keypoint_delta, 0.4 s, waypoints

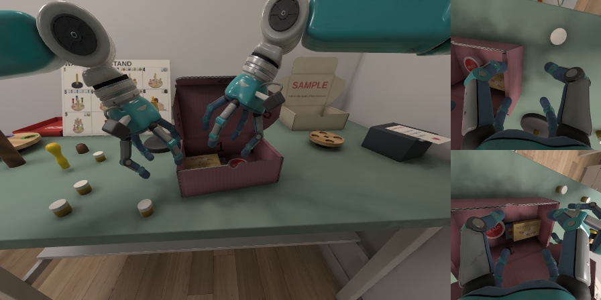R 0 140 293, -43 90 -9, -79 -34 51, 90, tips 0 -52 123, 51 0 123, 0 52 123, -52 0 123. L -136 177 273, 28 96 8, -44 20 -88, 80, tips 0 47 123, 47 0 123, 0 -46 123, -46 0 123. Base. Head -3 30. Camera 1103, 0 50 87, 100 0 0

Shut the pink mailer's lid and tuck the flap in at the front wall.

R474525529503502499496499503t500500500i500500500m500501500r500500500 L505510498497499513486507488t500500500i499500502m500504500r500500500 B500500500
